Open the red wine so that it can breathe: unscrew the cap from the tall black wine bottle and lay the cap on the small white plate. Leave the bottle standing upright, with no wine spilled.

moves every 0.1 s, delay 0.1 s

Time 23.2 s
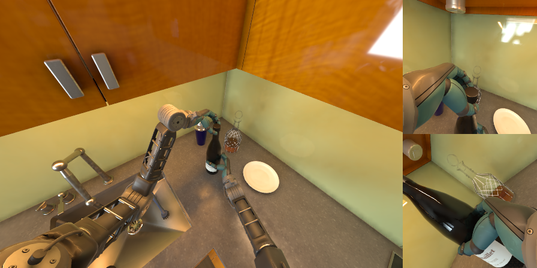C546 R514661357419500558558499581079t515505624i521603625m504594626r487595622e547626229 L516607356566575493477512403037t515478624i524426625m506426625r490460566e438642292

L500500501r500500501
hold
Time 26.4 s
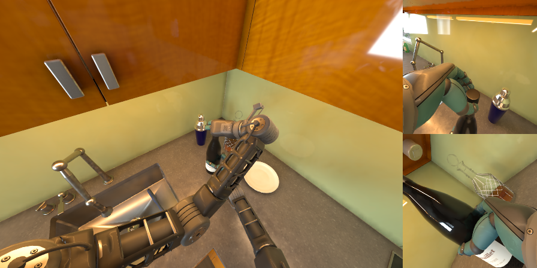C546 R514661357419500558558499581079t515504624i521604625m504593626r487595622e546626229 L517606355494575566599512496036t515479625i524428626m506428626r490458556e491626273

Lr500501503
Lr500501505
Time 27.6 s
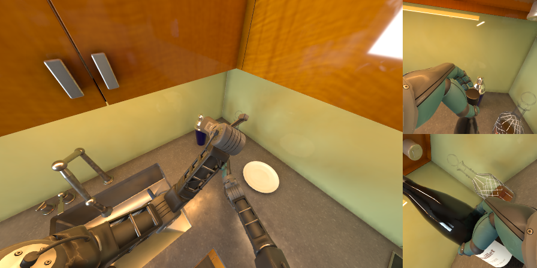C546 R514661357419500558558499581079t515504624i521604625m504593626r487595622e547626229 L516607356538575555573512433048t514485625i524422626m506422626r490460566e464642283

L496499504500539500500e453505514
L497500505499540500500e464503508
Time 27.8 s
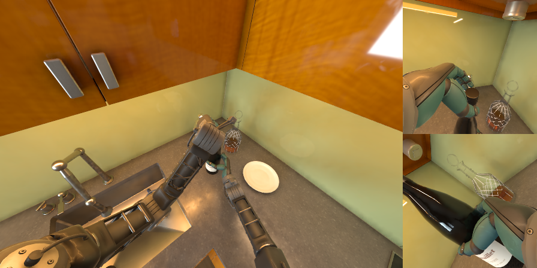C546 R514661357419500558558499581079t515504624i521604625m504593626r487595622e547626229 L516606356552575541550512415048t514485625i524422626m506422626r490460566e453644286

L498500505499540500500e473500506
L498499506500537499500t501498499i500502499m500502499e479496508
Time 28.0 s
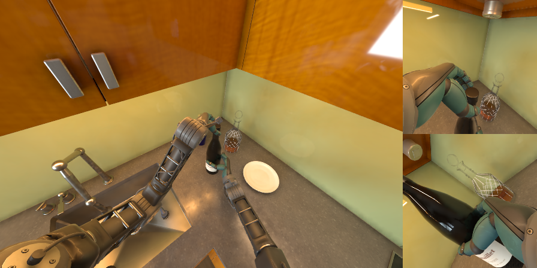C546 R514661357419500558558500581079t515504624i521604625m504594626r487595622e547626229 L516607356561575524523512403048t514485625i524422626m506422626r490460566e445644288

L498499505500529499500t501490499i500506499m500505499r500500499
L499499504500520499500t500498500i500502500m500502500r500499500
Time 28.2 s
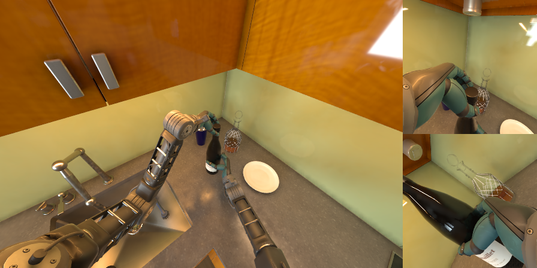C546 R514661357419500558558499581079t515504624i521604625m504593626r487595622e547626229 L516607356566575506495512401047t515484625i524422626m506422626r490460566e440644290

L499499503500510499500t501489499i499505500m500505499r500500499
Lt500502500i500499500m500500501r500500501
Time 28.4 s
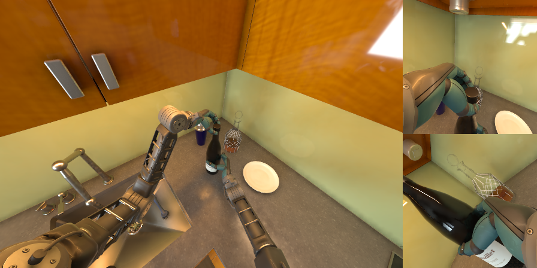C546 R514661357419500558558499581079t515504624i521604625m504593626r487595622e546626229 L516607356566575495479512403039t515479624i524426625m506425625r490460565e438643292

Lm500500501
Lm500499500
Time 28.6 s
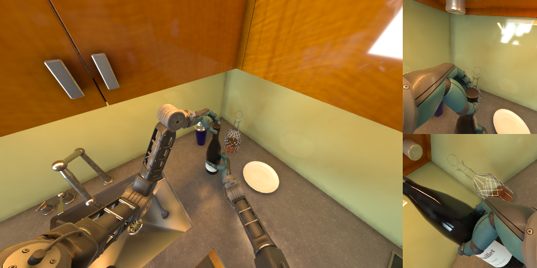C546 R514661357419500558558499581079t515504624i521604625m504593626r487595622e546626229 L516606356566575494477512403034t516476624i523427625m506427625r490460565e438642292

Lt500497500i500505500m500506499
Li500504500
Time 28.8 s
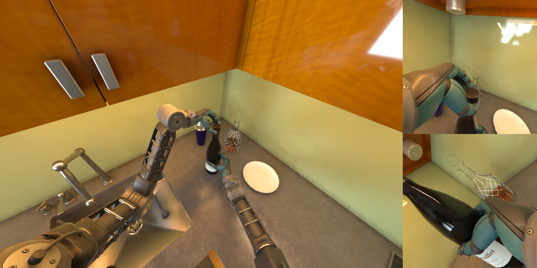C546 R514661357419500558558499581079t515504624i521604625m504593626r487595622e546626229 L516606356566575494477512403040t515480624i524425625m506425626r490460566e438642292

L501499500499497500500i500505500m500505500
L501499499499489500500t500497500i500499500m500499500
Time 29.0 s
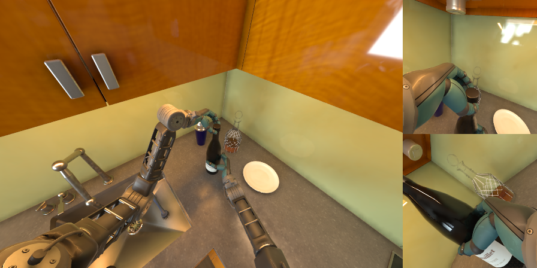C546 R514661357419500558558499581079t515504624i521604625m504593626r487595622e546626229 L516606356566575494477512403034t515477624i524428625m506429625r490460566e438642292

L500499497500480500500t500497500i500499500
L500500496500471500500t500493499i500504499m500505499r500500499
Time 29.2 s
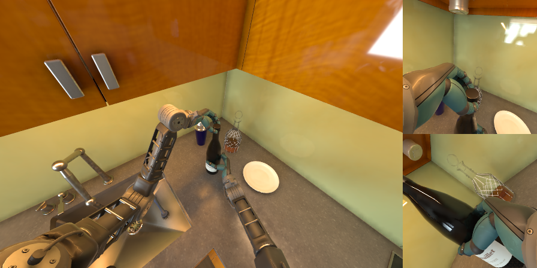C546 R514661357419500558558499581079t515504624i521604625m504593626r487595622e547626229 L516606357567575498484511402032t515476624i524429625m506430625r490460566e439643291

L501500496500465500500t502479494i499513497m499512496r500500497
L502499496500462500500t504467487i498520495m499518494
